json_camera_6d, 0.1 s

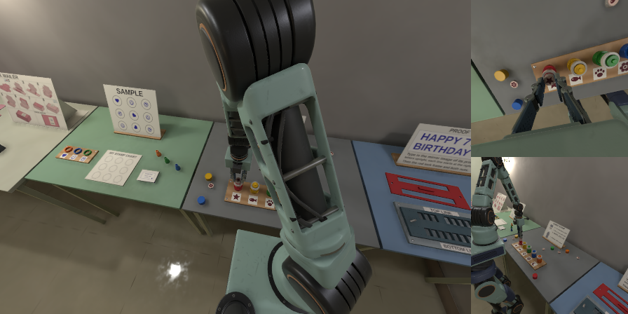R 13 94 747, 0 58 81, 98 15 -11, 26. Base. Camera 771, 0 -58 -81
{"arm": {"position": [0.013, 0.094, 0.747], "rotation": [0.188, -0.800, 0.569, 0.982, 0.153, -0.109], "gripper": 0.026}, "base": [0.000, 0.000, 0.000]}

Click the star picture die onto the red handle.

{"arm": {"position": [0.013, 0.097, 0.750], "rotation": [0.190, -0.801, 0.568, 0.982, 0.155, -0.109], "gripper": 0.022}, "base": [0.000, 0.000, 0.000]}
